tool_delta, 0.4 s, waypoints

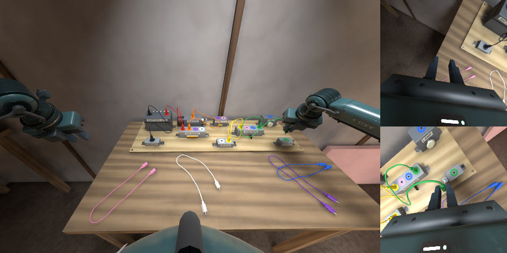R 452 367 452, 17 89 42, 92 0 -38, 13. L -382 301 322, -11 90 41, 97 -1 26, 26. Base. Head 0 38. Camera 511, 0 62 79, 100 0 0

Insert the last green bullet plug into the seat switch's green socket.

R519543549507528490487 L500500501 B500500500 E503499
